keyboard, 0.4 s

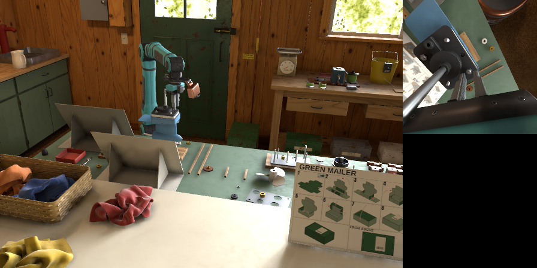R -131 669 1862, 0 100 0, 54 0 84, 17. Base. Camera 967, 1 41 91, 100 -2 0

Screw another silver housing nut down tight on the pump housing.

> a1 r10
